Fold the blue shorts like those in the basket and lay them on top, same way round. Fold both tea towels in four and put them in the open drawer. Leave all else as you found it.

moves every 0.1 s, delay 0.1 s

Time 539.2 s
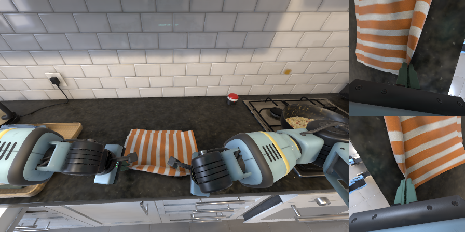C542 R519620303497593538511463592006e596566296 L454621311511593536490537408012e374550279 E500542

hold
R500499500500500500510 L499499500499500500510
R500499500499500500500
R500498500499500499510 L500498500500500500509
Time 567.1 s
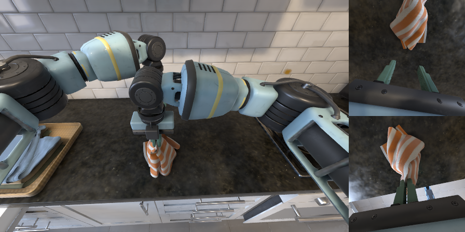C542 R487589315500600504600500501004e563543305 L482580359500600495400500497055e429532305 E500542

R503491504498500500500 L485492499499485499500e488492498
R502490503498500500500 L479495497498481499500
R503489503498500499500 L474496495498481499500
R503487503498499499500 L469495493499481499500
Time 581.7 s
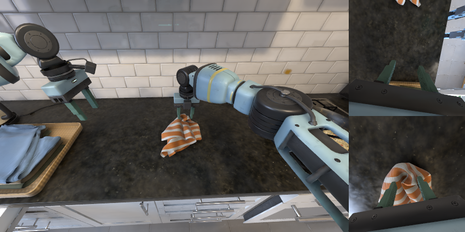C542 R516606368500600500600500503051e560546305 L430572335514599499492500400055e375529276 E500542

R510470498 L519496499500489500500
R512476497 L520497500500488500500
R515482496499497500500 L521500500499485500500
R519488494499493501500 L522503500499482500500
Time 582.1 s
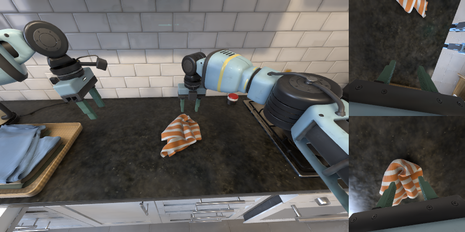C542 R522595367499600500600501504055e567540305 L438571335514599501511499401055e378527279 E500542

R526491490499492502500 L525506500499481501500e513494511
R533492488499492502500 L528508500498481501497e515493512
R538492486500491502500 L530510501498481501500e518493514
R540494484499491502500 L531513501499481501500
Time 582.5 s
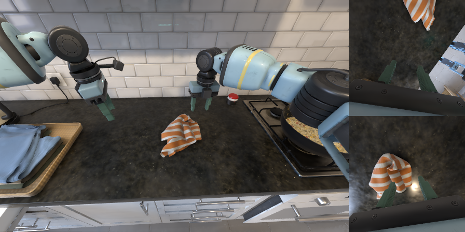C542 R535591362497600500598503517055e584538302 L450574335512599502539498408052e384524285 E500542

R541494483499492502500e544496485 L532514501499481501500
R542494483499492502500e542496482 L534515501499481500500
R541495483499492502500e539498481 L534515502499481500500
R538497484499492502500e535500481 L534515503499481500497
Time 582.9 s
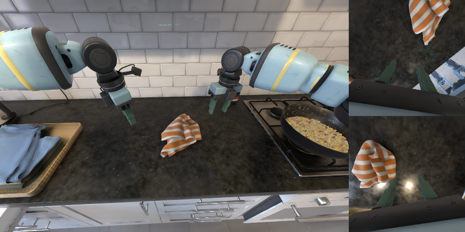C542 R553589354494600498595507529055e603536294 L465581335510599504564497423052e395524292 E500542

R534499486499491502500 L533514503498481501500
R530498488499492502500 L532512503498481501500
R525498489499494501500 L531512503499482500500
R522500490 L531512503499484500500e529499511
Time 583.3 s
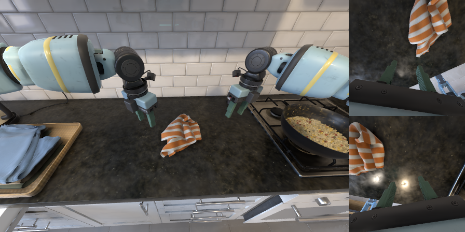C542 R566588348491600496591509540055e614537287 L479586336507600504583496444049e407524298 E500542

R520500491500498500500 L531511503498484500500e532500511
R519500492500498500500 L532511504498484500500e532502510
R518501492500497500500 L532513505498484500500
R517500493 L532512506498484500497
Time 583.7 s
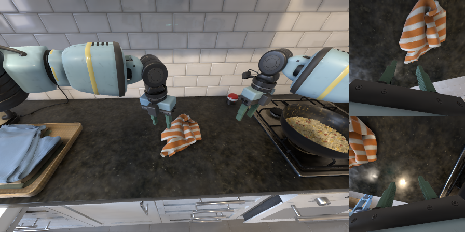C542 R575588344491600496590509543055e620538282 L493592338506600502594495466049e422525303 E500542

R515500494500498500500 L532511506498484500500
R514500494500497500500 L533511506498484500500
R512500494 L533511506498484500500
R509500495500498499500 L530510506499486500500e534507502
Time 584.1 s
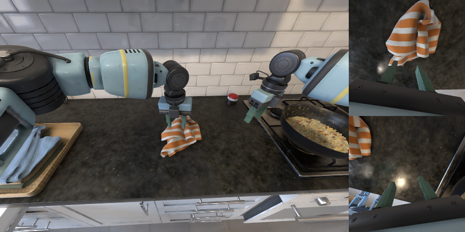C542 R581588342491600496588509546055e624539278 L507597341505600500599495490046e437530305 E500542

R505500497 L518506504500491500500e521502500
L506502501
hold
hold
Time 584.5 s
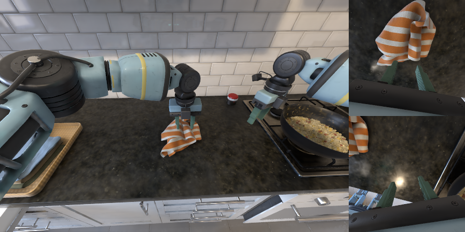C542 R582588341492600496588509547055e625539277 L512598342505600500600495498046e443530305 E500542

hold
hold
hold
L500501500
hold
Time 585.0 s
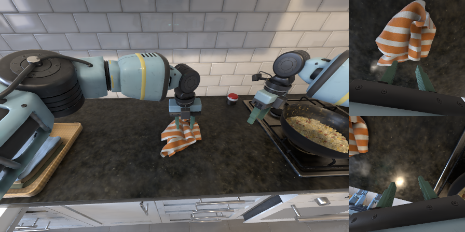C542 R582588341492600496588509547055e625539277 L512598342505600500600495498046e442530305 E500542

hold
hold
L507506506500500502506
L513513512500500504512
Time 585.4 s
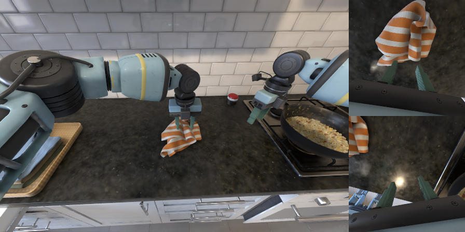C542 R582588341492600496588509547055e625539277 L513599343504600500600496498051e445531305 E500542

L515516513500500506500
L513514511500500506506
L509514508500500505500
R500500500 L505514505500500505500
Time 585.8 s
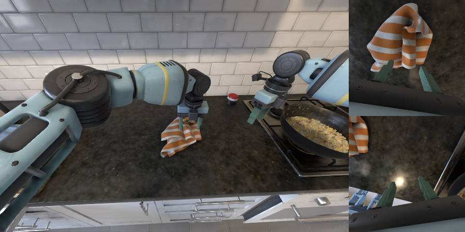C542 R582588341492600496588509547055e625539277 L518606347496600499600504498064e458538304 E500542

L502514503
L502514501
R500500500 L501514501
L501513500
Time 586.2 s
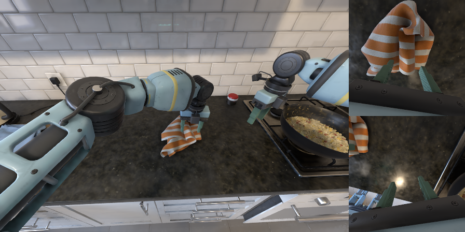C542 R582588341492600496588509547055e625539277 L519612348493600499600507498064e462543303 E500542

L500513499
L500512500
L500508500
hold
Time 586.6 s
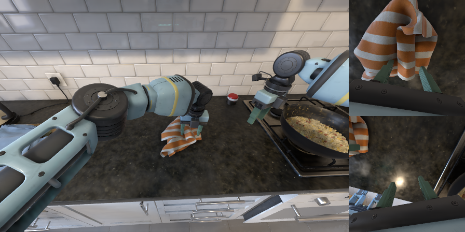C542 R582588341492600496588509547055e625539277 L519617348493600499600507498064e463546303 E500542

hold
L500500500
L500500500500501500492
hold
L500500500500500500491
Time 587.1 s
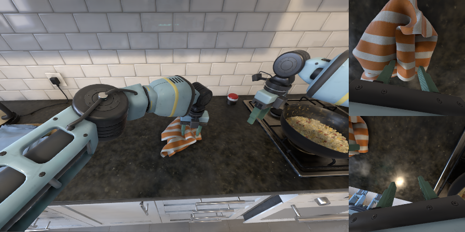C542 R582588341492600496588509547055e625539277 L519617348493600500600507497056e463546303 E500542

hold
L500500500500500500492
hold
L500500500501500500490
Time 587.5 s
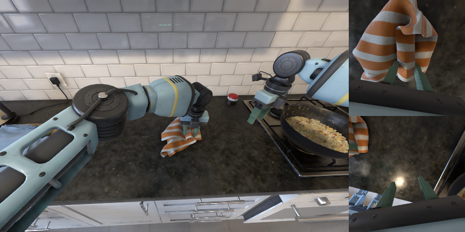C542 R582588341492600496588509547055e625539277 L519617348493600500600507497039e463546303 E500542

L500500500501500500490
L500500500500500500494
hold
L501500499500500500490
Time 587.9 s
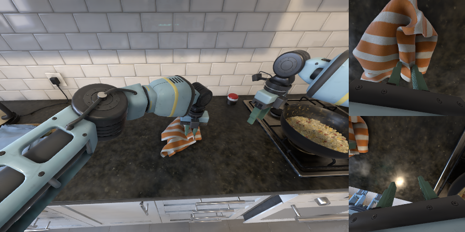C542 R582588341492600496588509547055e625539277 L519617348493600500600507497023e462546303 E500542

hold
L500500500
L499500501500500500492
L500500500500500500492
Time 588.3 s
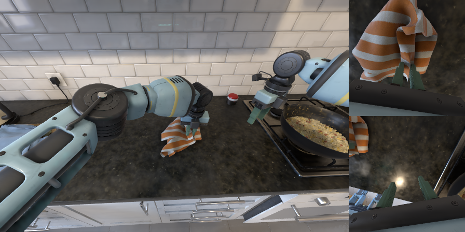C542 R582588341492600496588509547055e625539277 L519617348493600500600507497005e462546303 E500542

L500500500500500500504
hold
L500500500500500500495
Le502496499
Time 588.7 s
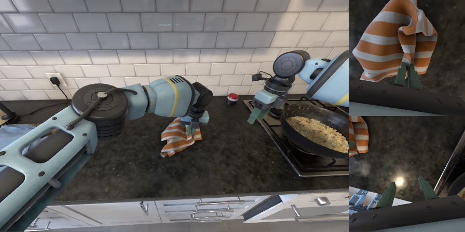C542 R582588341492600496588509547055e625539277 L519617348493600500600507497003e462546303 E500542

hold
L500499500
hold
hold
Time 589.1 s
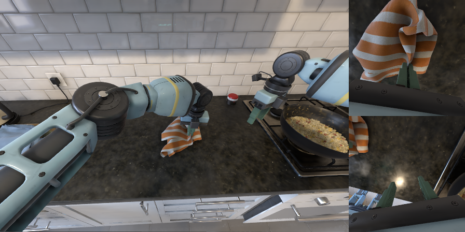C542 R582589341492600496588509547055e625539277 L519617348493600500600507497002e463545303 E500542

hold
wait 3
L499495500500502499500
L498489500500503498500
L496487500500503497500
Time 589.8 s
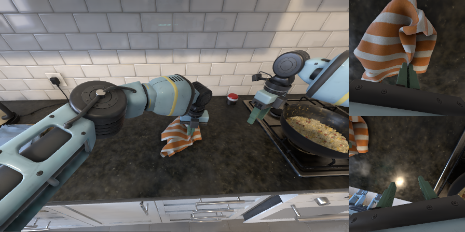C542 R582588341492600496588509547055e625539277 L519615348495600501600505495002e461543303 E500542

L495488500500503497500
L494489500499504497500
L492491500499505497500
R498500500500501500500 L490492501500508497500
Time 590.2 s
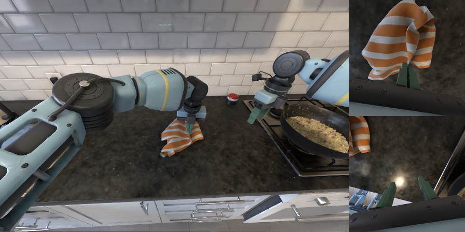C542 R582588341492600496588509547055e625539277 L516610348500600500599500489002e454540305 E500542

R495501501500502500500 L487492501500512498500
R490502501500503500500 L484492501500514498500
R487503502499503500500 L482493501500515497500
R484503502499503500500 L480493502501515497500
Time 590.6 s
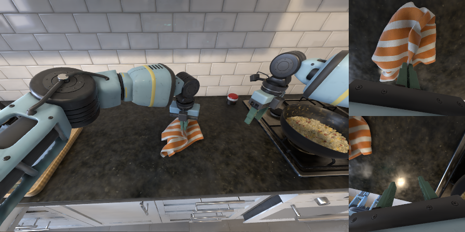C542 R578589342492600496589509544055e623539279 L510607348504600500595497469002e445538306 E500542

R482503502500503500500 L478494502501514497500e474494501
R481503502 L479496502500514497500e476495500
R481504502500502500500e491498508 L479498502500514497500
R479505502500504500500e490498509 L479500503501514497500
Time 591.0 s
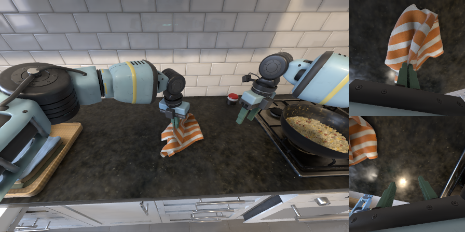C542 R570591343492600496591509541055e619539283 L500605349508600500586493450002e434536306 E500542

R478505502500504500500e490499509 L479500504502514496500
R476508501500504500500e488503511 L478502503502514496500
R474508502500504500500e487501510 L477501504502514496500
R472509502500504500500 L478501504502514496500
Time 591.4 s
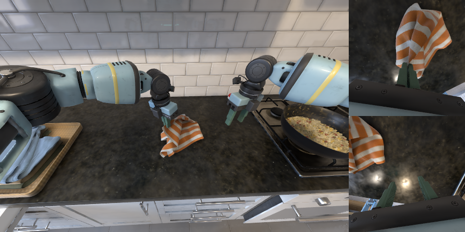C542 R560593343492600497593509535055e614539287 L491605351514599501573490432002e422537305 E500542

R472510502500504500500 L480503503502515496500
R473510501500504501500 L485502503502515496500
R475509501500504501500 L490501502502513497500
R477510502500503500500 L494501501501508497500
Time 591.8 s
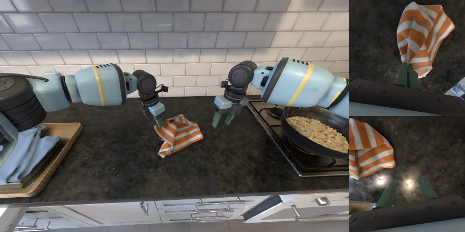C542 R548598344491600497595509529055e607541292 L484606352520598500556489418002e415540304 E500542

R479509502501502499500 L497500500
R480510502501502499500 L498500500500500498500
R481510502500502499500 L499500500500500497500
R482510502500503500500e486501507 L499500500500500497500
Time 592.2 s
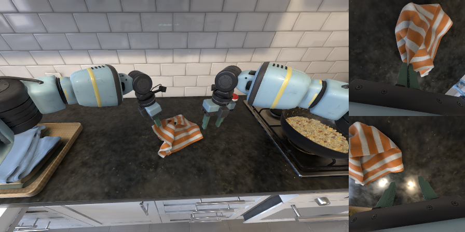C542 R539602345493600498596508526055e600543296 L483606352524597500553487417002e412541303 E500542

R484508502 L500500500500500498500
R490505501500501500500
L500500500
hold
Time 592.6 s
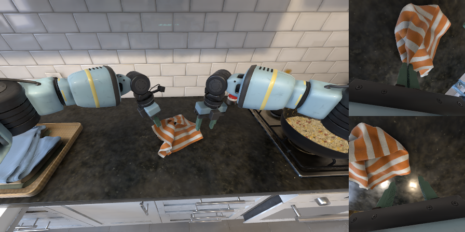C542 R534605346492600498597508523055e597543298 L483606352526597500553486417002e411542303 E500542

hold
R507496498502494502503 L498489497501503501500
R514493496503488503505 L497479495503507502500
R516491494503486504500 L497473493503509503500e496482496
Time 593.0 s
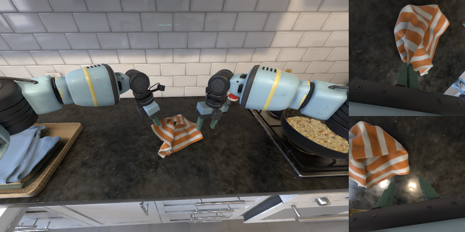C542 R538603345490600500594509532060e601543296 L482601351524597501549488414002e410539302 E500542

R514492492503486505503 L496474492503509503500e496481496
R512493492503486505500 L496474493503508503500
R511494492502486504503 L496475493503508503500
R508493492502486504500 L497474492503509503500
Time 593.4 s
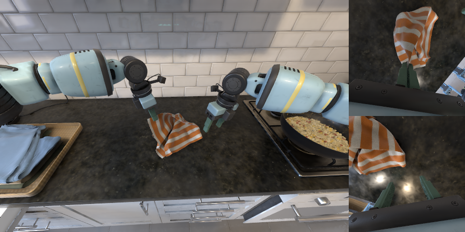C542 R543600342484599501585513552066e610543291 L480590348520598503538495408002e408532300 E500542

R506494491503486505500 L497474492503509503500
R503494490504487506500 L497473492503508503500
R502495489504487507500 L497472491503507503500
R500494488505487508500 L497473490503506503500e497482493
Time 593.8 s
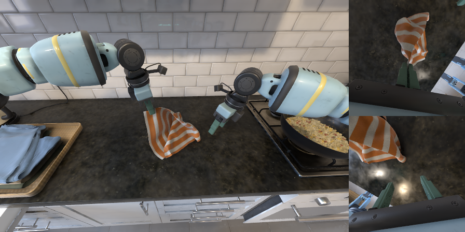C542 R545597337475597502571517569066e616544286 L479578345516599505527501404002e406526298 E500542

R499494485505487509500 L498473489503506502500e497482493
R498494483505487509500 L498472489504507502500e497483493
R497496481504487508500e515503486 L498474489503507503500
R496494482505488508500 L498471490503507503500
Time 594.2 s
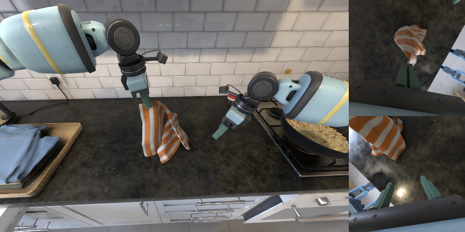C542 R544595330462593504553519583066e623546279 L478566339513599509517507402002e405518295 E500542

R496495482505488508500 L498472490503507502500
R496497483505487508500 L497473490503506502500
R495498484505488508500 L497473490503506502500
R495498485504490508500 L498473491503505502500
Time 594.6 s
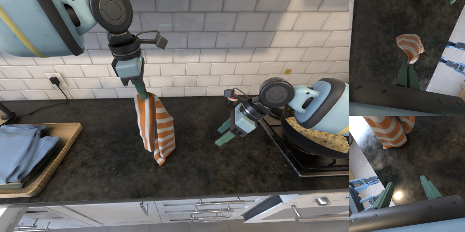C542 R542593323451587503535516592066e628549273 L477554335511599513507512401002e404513292 E500542

R495499486504493508500 L498473491503503502500e500484492
R495499488504495509500 L497474492503502502500e500483490
R494499488504495509500 L498474492503502502500
R493501488504495508500 L498475492503502502500
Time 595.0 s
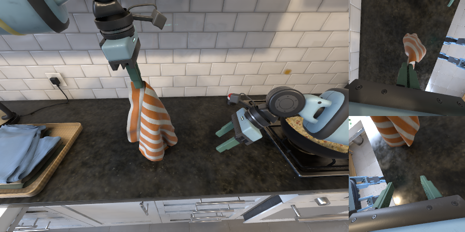C542 R539593317440580503524514596066e632552268 L476543331509598517503516401002e404507289 E500542

R493498489505495508500 L498472492503502502500
R493499489504494508500 L497474492503502502500
R493501489504494508500 L498475493503502502500
R492501490504495509500 L498474493503502502500
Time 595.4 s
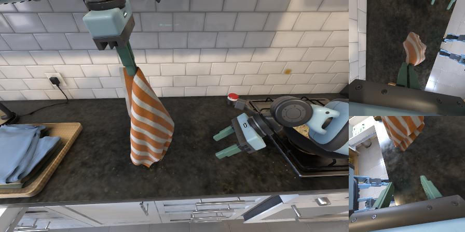C542 R536593312431572503514510599066e635554264 L475531328507597521500521402002e405501285 E500542

R492501491504496508500 L498476493503502502500e502487491
R495501495503497505500 L499485496
R498500498 L499495499
hold
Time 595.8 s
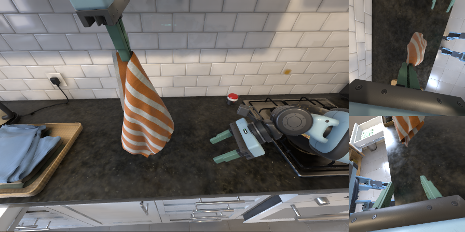C542 R534594310426567503509506599066e635556262 L474525326505597524497524403002e405498284 E500542

hold
hold
hold
hold
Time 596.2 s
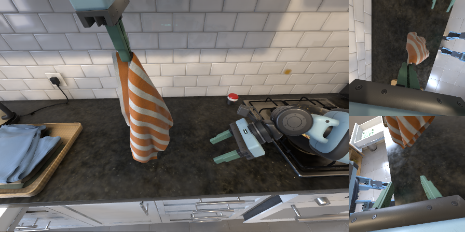C542 R534593310426567503509506599066e636556262 L474525326506597524497524403002e405498283 E500542

hold
hold
hold
hold
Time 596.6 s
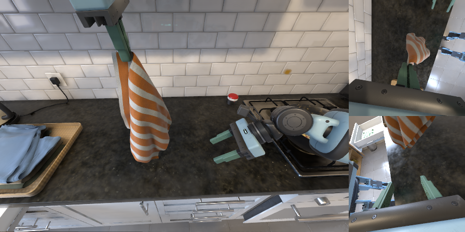C542 R534593310426567503509506599066e636556262 L474525326506597524497524403002e405498283 E500542

hold
hold
hold
hold
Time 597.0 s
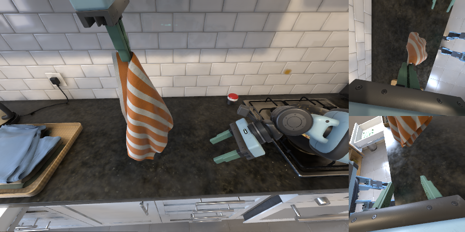C542 R534593310426567503509506599066e636556262 L474525326506597524497524403002e405498283 E500542

hold
hold
hold
hold
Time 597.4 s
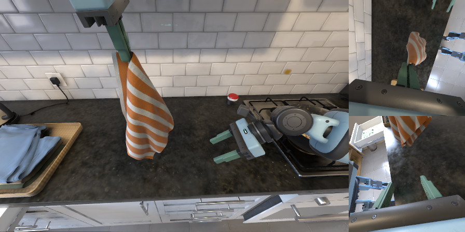C542 R534593310426567503509506599066e635556262 L474525326506597524497524403002e405498283 E500542

hold
hold
hold
hold
